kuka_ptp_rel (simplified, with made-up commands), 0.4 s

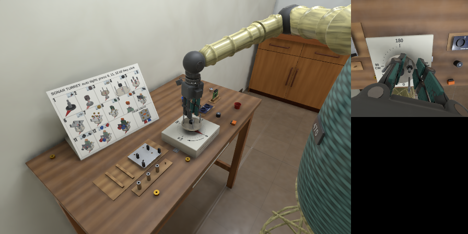R joints 69 75 91 124 74 77 87, 551 -372 120, 0 0 -100, -58 -81 0, 29. Torso joints 840. Base. Camera 334 357 648, 30 -75 -59, -93 -37 0

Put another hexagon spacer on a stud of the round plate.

PTP_REL {A1 0.61, A2 0.21, A3 0.19, A4 0.38, A5 0.57, A6 0.58, A7 0.02}
GRIP(28.0)
